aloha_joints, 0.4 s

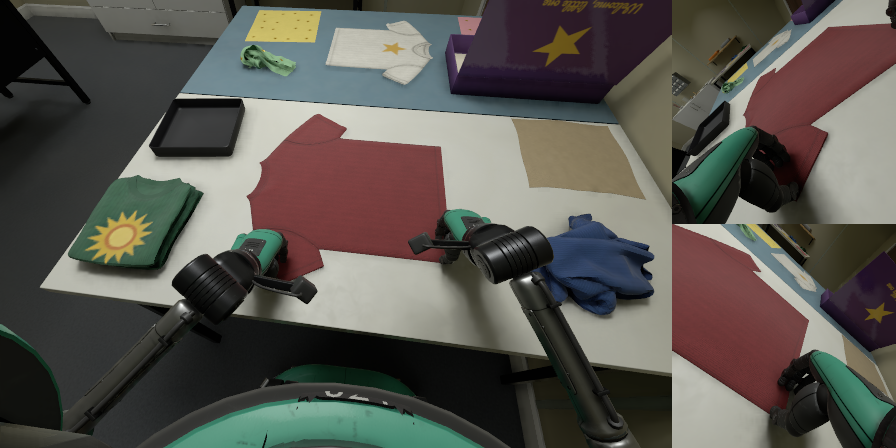R joints -6 23 -18 130 0 -76 29, 404 -166 796, 3 -1 -100, 100 -1 3, 29, tips 15 24 124, 21 69 125, 4 69 125, -12 69 122, -28 72 109. L joints -19 31 -23 141 -8 -74 39, 327 149 797, 4 0 -100, -100 1 -4, 29, tips 15 -25 124, 21 -69 125, 4 -69 125, -12 -69 122, -28 -72 109. Torso joints 257. Base. Head 6 51. Camera 120 9 1297, 54 7 -84, 11 -99 -1
[-0.325, 0.541, -0.394, 2.466, -0.141, -1.284, 0.676, 0.30, 0.015, -0.025, 0.124, 0.021, -0.069, 0.125, 0.004, -0.069, 0.125, -0.012, -0.069, 0.122, -0.028, -0.072, 0.109, -0.098, 0.408, -0.306, 2.264, 0.000, -1.321, 0.508, 0.31, 0.015, 0.024, 0.124, 0.021, 0.069, 0.125, 0.004, 0.069, 0.125, -0.012, 0.069, 0.122, -0.028, 0.072, 0.109, 0.257, 0.000, 0.000, 0.000, 0.110, 0.892]

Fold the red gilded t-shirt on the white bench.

[-0.326, 0.540, -0.395, 2.451, -0.143, -1.271, 0.679, 0.30, 0.015, -0.025, 0.125, 0.021, -0.069, 0.125, 0.004, -0.069, 0.125, -0.012, -0.069, 0.122, -0.027, -0.072, 0.110, -0.102, 0.406, -0.310, 2.245, -0.005, -1.302, 0.510, 0.28, 0.016, 0.027, 0.124, 0.021, 0.068, 0.125, 0.004, 0.069, 0.125, -0.012, 0.065, 0.122, -0.028, 0.067, 0.109, 0.257, 0.000, 0.000, 0.000, 0.110, 0.892]
